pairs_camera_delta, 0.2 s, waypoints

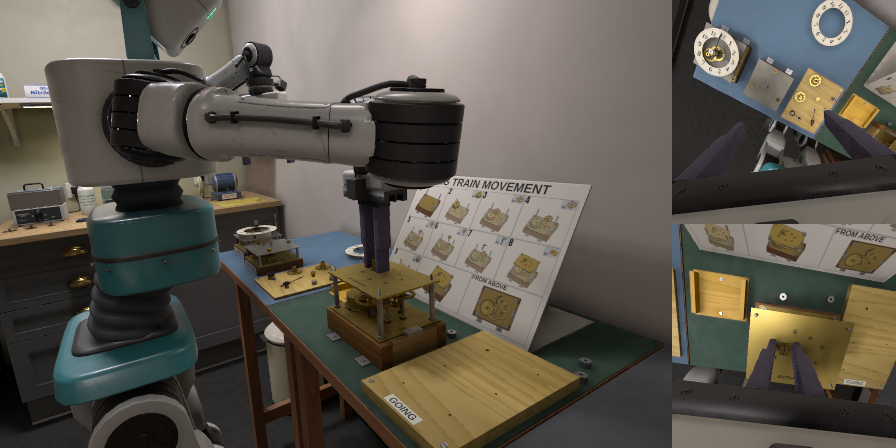R 73 70 707, 7 97 21, 49 15 -86, 26. L -182 -173 1041, 7 97 21, 91 3 -40, 128. Base. Camera 357, -7 -98 -21

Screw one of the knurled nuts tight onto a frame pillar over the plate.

R: position x=-1 y=-14 z=-3 | L: position x=+0 y=+0 z=+0
